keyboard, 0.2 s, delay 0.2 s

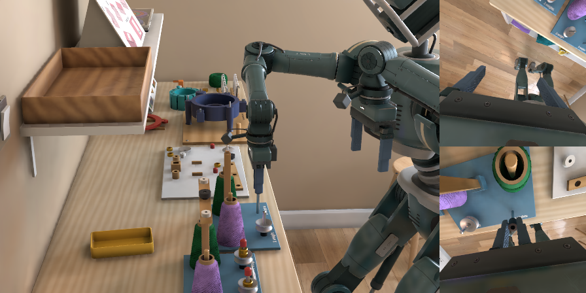R 99 741 1603, -1 100 0, -8 0 100, 17. L 313 529 1299, 0 100 0, -27 0 96, 110. Base. Camera 830, 0 36 93, 100 0 0

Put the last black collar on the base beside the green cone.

R> f14 x8
